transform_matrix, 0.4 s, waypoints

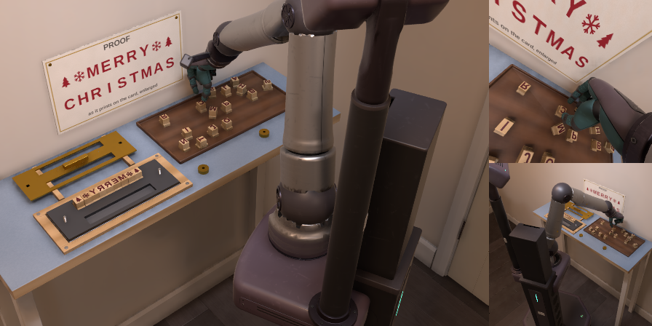R 457 -301 57, 0 0 -100, 88 -48 0, 12, tips 16 28 124, 15 67 125, 6 43 74, -10 40 66, -21 39 59. Base. Camera -205 874 1013, 31 -68 -66, -90 -43 2
matrix: 0.483 0.876 -0.001 0.457 0.876 -0.483 -0.004 -0.301 -0.004 0.001 -1.000 0.057; gripper: 0.012; thumb: 0.016 0.028 0.124; index: 0.015 0.067 0.125; middle: 0.006 0.043 0.074; ring: -0.010 0.040 0.066; little: -0.021 0.039 0.059
base: 0.000 0.000 0.000

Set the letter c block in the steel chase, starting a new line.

matrix: 0.483 0.876 -0.001 0.457 0.876 -0.483 -0.004 -0.303 -0.004 0.001 -1.000 0.041; index: 0.015 0.066 0.125; ring: -0.010 0.040 0.065
